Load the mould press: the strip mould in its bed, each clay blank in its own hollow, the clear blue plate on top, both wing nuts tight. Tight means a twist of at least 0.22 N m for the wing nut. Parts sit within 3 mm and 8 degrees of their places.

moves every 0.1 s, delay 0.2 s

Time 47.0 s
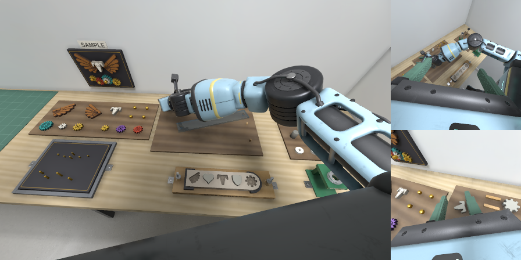C551 R467616384462555575589500545042e549553309 L472503298566563540552500415110e385527266 E489551

R500519499500500501500
R500512499
R500506499
hold
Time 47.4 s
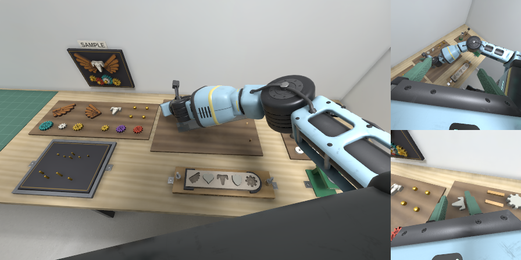C551 R467624383462554575589500545042e548558308 L472503298566564540552500415110e385527266 E489551

hold
R500502500
R500505501499500499500
R500508501
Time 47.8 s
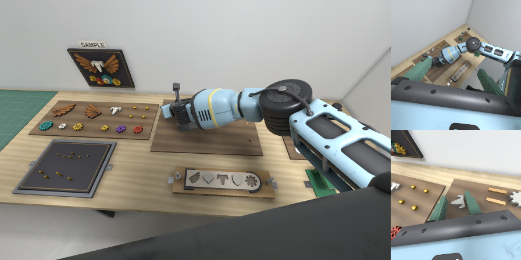C551 R468625383462554575589501545042e548560308 L472503298566563540552500415110e385527266 E489551

R499509500
R500507499
R500502500
hold
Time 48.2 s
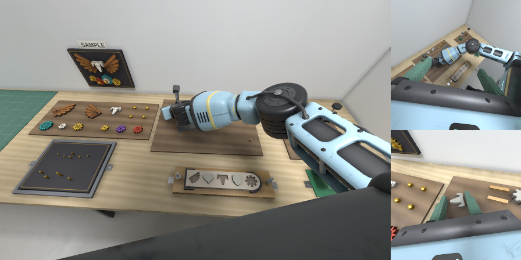C551 R467629383462555574589500545042e546562307 L472503298566563540552500415110e385527266 E489551

R500500500500500500488
hold
hold
hold
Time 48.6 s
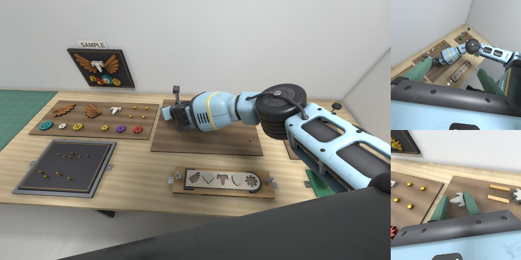C551 R467629383462555574589500545033e546562307 L472503298566563540552500415110e385527266 E489551

hold
R500500500500500500497
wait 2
R500488500500499500500
R501475498500498500500
R507465489500495500500
R513465477500491500500
R520474467500488500500
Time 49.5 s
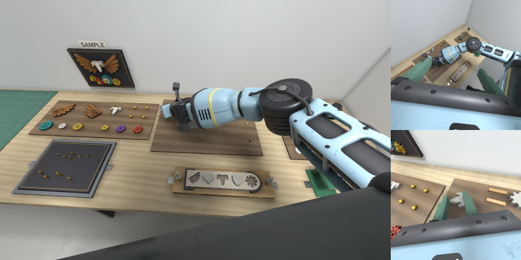C551 R468623383461555574588500547033e549558308 L472503298566563540552500415110e385527266 E489551

R525486458500486500500
R527495454500485500500
R527499453500484500500
R528501452499483500500
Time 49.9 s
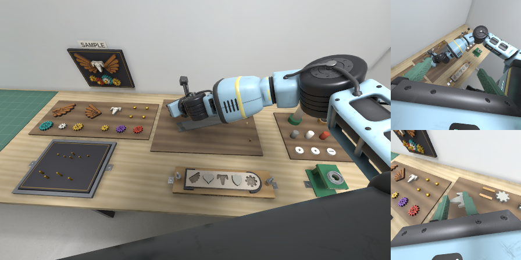C551 R477612367448555565578500562033e574547310 L472503298566563540552500415110e385527266 E489551

R528501451499482500500
R528501451500481500500
R528502452500481500500
R528502452500482500500
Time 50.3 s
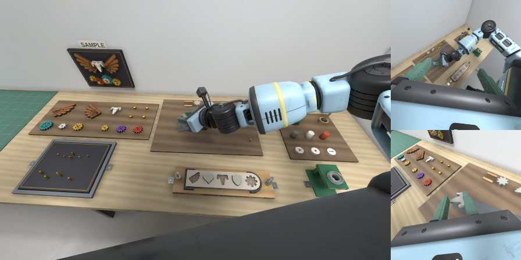C551 R489612346433555550560500580033e594545304 L472503298566563540552500415110e385527266 E489551

R528501451500482499500
R528501450499481499500
R528501451499482500500
R529502451499484500500
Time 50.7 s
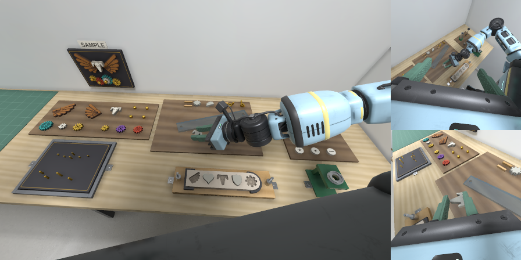C551 R501612325423555531537500593033e610541295 L472503298566563540552500415110e385527266 E489551

R529503451500485500500
R528506452500486500500
R526511456499488500500
R519516469499491499500
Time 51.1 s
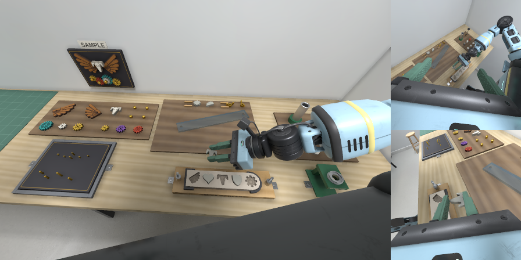C551 R513612305417555513515500599032e622539285 L472503298566563540552500415110e385527266 E489551

R510519483500495499500
R504514493
hold
hold
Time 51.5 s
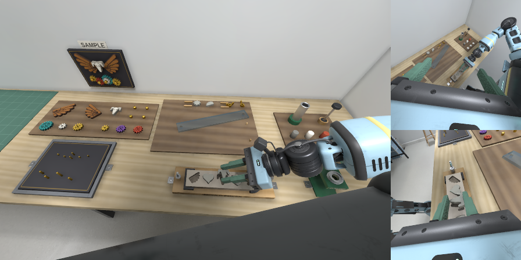C551 R519619293417555504505500600032e626542280 L472503298566563540552500415110e385527266 E489551

hold
R499503500
R498506500
R498506500
R499503500
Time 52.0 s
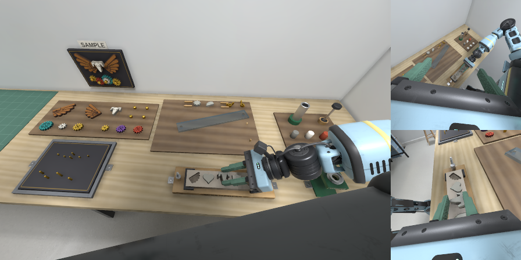C551 R519620293417555504505500600032e626544281 L472503298566563540552500415110e385527266 E489551

R500503500
R500503500
R500504500
R500505500
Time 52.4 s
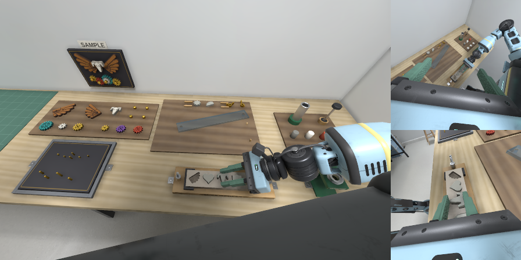C551 R519622293417555504505500600032e626545281 L472503298566563540552500415110e385527266 E489551

hold
hold
hold
R500500500500500500506
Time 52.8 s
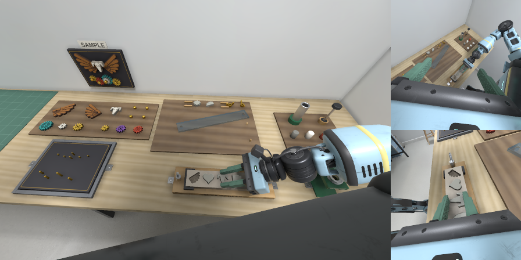C551 R519623293417555504505500600032e626546281 L472503298566563540552500415110e385527266 E489551

hold
hold
hold
hold
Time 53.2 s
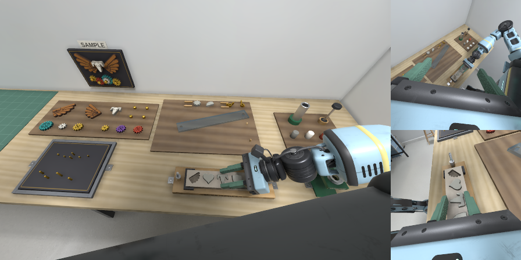C551 R519623293417555504505500600038e626546281 L472503298566563540552500415110e385527266 E489551

R500489501
R500479505500502500500
R499478523500510500500
R499482541500518500500
R499489552500524500500
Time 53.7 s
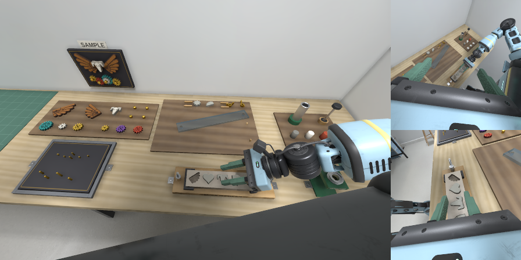C551 R519616297417555509511500599038e626541281 L472503298566563540552500415110e385527266 E489551

R499495553500527501500
R499499550500528501500
R500499547501527500500e490516511
R500499546501527500500
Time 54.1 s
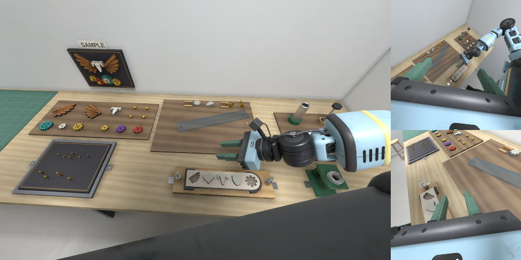C551 R518614319426555538547501588038e624544283 L472503298566564540552500415110e385527266 E489551

R500500544501528500500
R500500543501528500500
R500500542500527500500
R500500542500527501500
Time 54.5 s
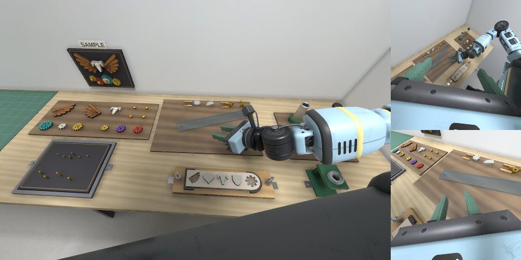C551 R519613338448555565578500563038e616549291 L472503298566564540552500415110e385527266 E489551

R500500541501527500500
R500500541501528500500
R499500541500528500500e457505521
R499500542500527500500e455505519
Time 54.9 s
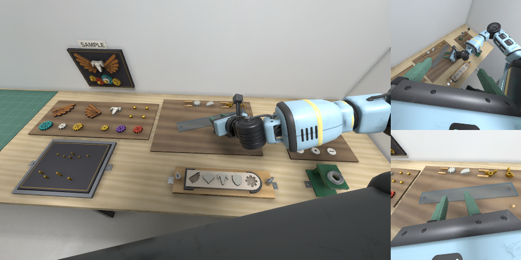C551 R519613357477555581596500527038e601553300 L472503298566564540552500415110e385527266 E489551

R500499544501527500500e454506516
R501502545500527499500e450508514
R500502546500526500500e445509511
R499508541500522500500
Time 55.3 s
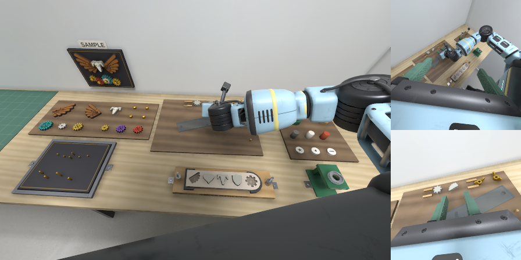C551 R519613375511555583599500487038e581555307 L472503298566564540552500415110e385527266 E489551

R499512535501518500500
R500516529500514500500
R500519521500510500500
R500521512500506499500
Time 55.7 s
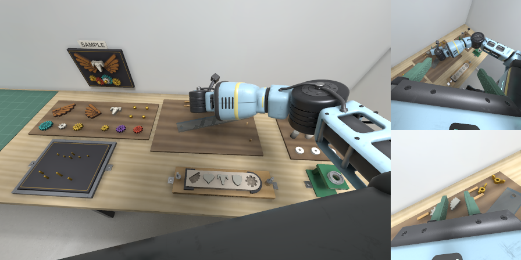C551 R519617390532555577592500461038e565560309 L472503298566564540552500415110e385527266 E489551

R500514506
R500504502501500500500
hold
hold
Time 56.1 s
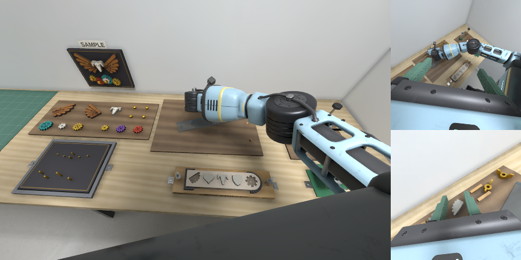C551 R519624395539554574589500454038e552566307 L472503298566564540552500415110e385527266 E489551

R500506501
R500511501499500501500
R500512500
R501509500
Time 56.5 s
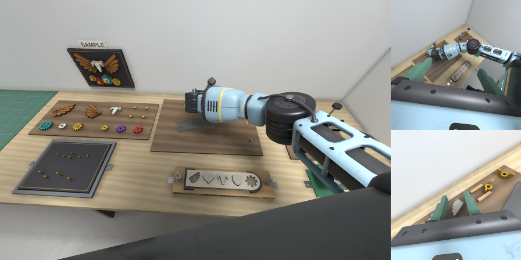C551 R519625395539554574589500454038e552566307 L472503298566563540552500415110e385527266 E489551

R500506500
R500502500
hold
R500500500500500500487
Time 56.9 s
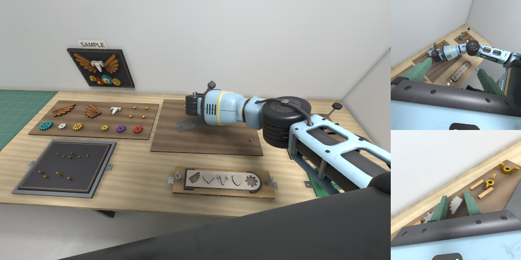C551 R519628395538555574589501454038e550568306 L472503298566563540552500415110e385527266 E489551

hold
hold
hold
hold
hold
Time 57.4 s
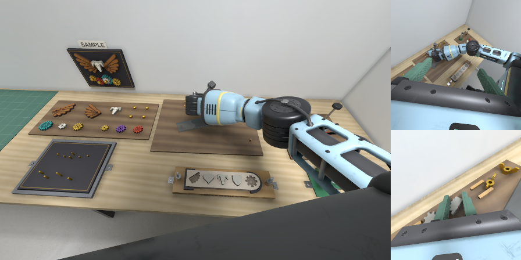C551 R519628395538555574589501454029e550568306 L472503298566563540552500415110e385527266 E489551

R500488500500498500500
R499476499500494500500
R499470494500488500500
R497472487500481500500e546475507
R495476481500477500500
R493482474500474500500
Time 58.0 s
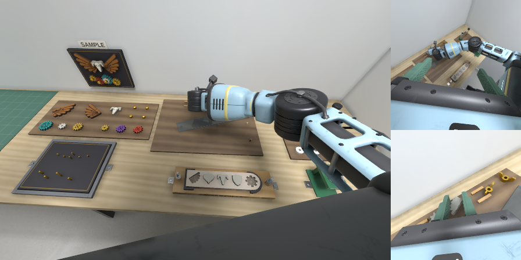C551 R518619393528555578594501466029e565560309 L472503298566563540552500415110e385527266 E489551

R492492469500473500500
R492495469500472500500
R492499470500472500500
R492500471500472500500
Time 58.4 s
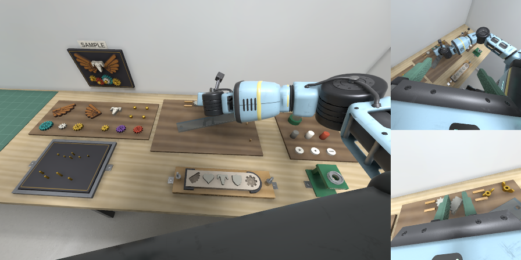C551 R515612381497555584600501504029e585554307 L472503298566563540552500415110e385527266 E489551

R492501471500471500500
R492500472500472500500
R493501472500472500500
R493501472500472500500
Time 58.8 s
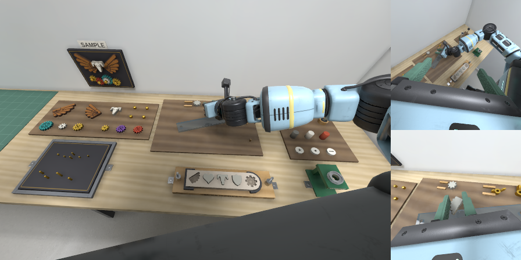C551 R512612370467555577592500539029e597552303 L472503298566563540552500415110e385527266 E489551

R494500473499472500500
R494500474499472499500
R493500474500472500500
R493501474500473500500
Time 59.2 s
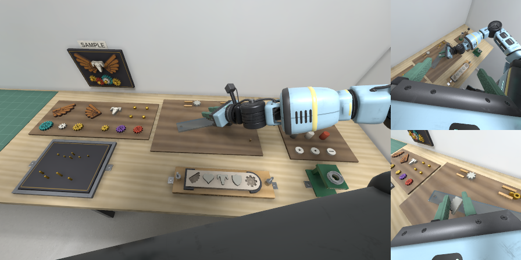C551 R509612356436555554565501576029e606545298 L472503298566563540552500415110e385527266 E489551

R493501474500472500500
R494500474500472500500
R494500473500472500500
R494500472499472500500
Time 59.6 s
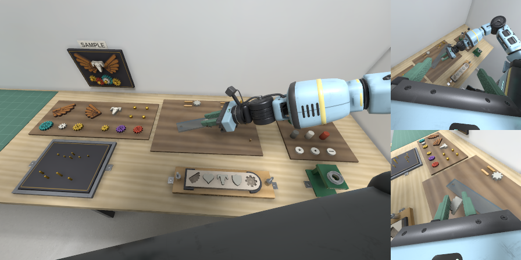C551 R506612346421554528533500594029e605539299 L472503298566563540552500415110e385527266 E489551

R494500473499473500500e487499507
R494500473500473500500e489506506
R494500472500472500500e489511506
R494499471500472500500e488513506
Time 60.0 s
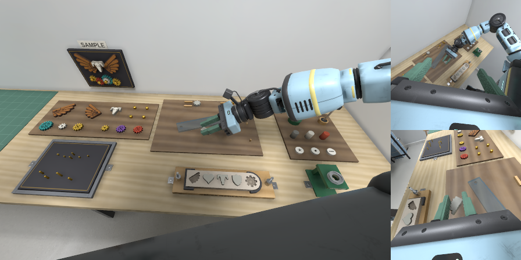C551 R504612333417554490488500599029e599536302 L472503298566564540552500415110e385527266 E489551

R495502470499473499500e485514507
R494500471500473500500
R494500470500472500500
R494500468500472500500
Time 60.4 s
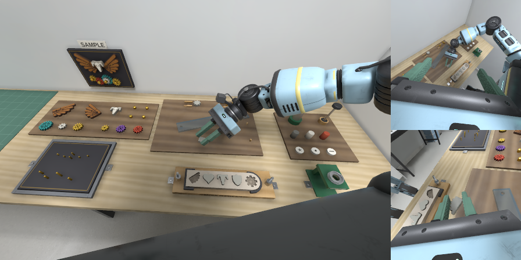C551 R501612321428554457449500586029e592542305 L472503298566564540552500415110e385527266 E489551

R493500467500473500500
R493501466500473500500
R493504464499473500500e465501507
R493508462499473500500
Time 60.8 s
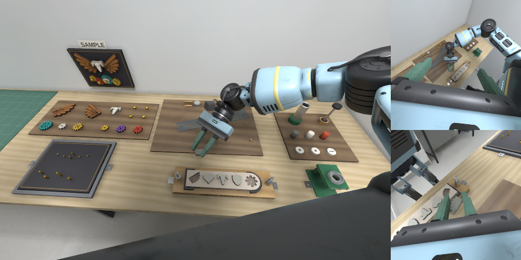C551 R499612309448554434422500562029e583543308 L472503298566564540552500415110e385527266 E489551

R494512470500479500500
R496517480500486500500
R499514490500494500500
R500507496
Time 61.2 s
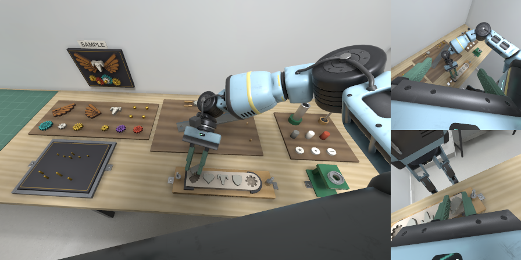C551 R496615294475554419404500529029e569544310 L472503298566563540552500415110e385527266 E489551

hold
R500500500500500500500
hold
hold
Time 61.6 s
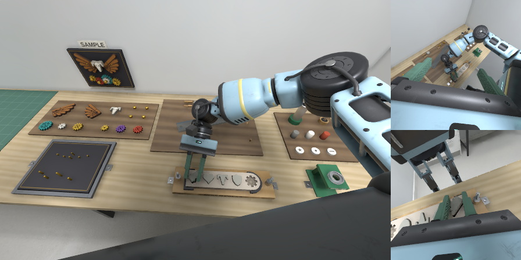C551 R496619291480554418403500524029e566547311 L472503298566563540552500415110e385527266 E489551

R500502501
R501505501501500500500
R502506500
R501504500
R500503500
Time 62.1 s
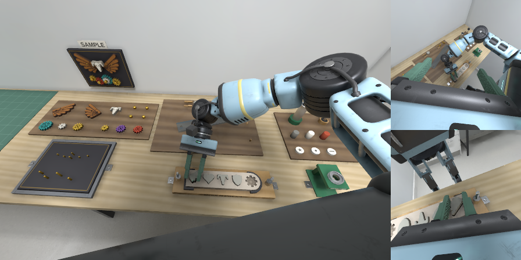C551 R496620291480554419403500524029e566548310 L472503298566563540552500415110e385527266 E489551

R500503500
R500504500
R500505500
hold
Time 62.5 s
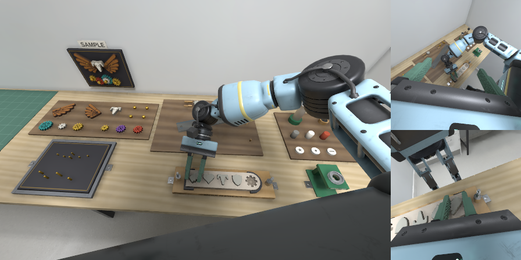C551 R496622291480554419403500524029e566549310 L472503298566563540552500415110e385527266 E489551

R500501500
hold
hold
R500501500500500499510
R500501500500499499506
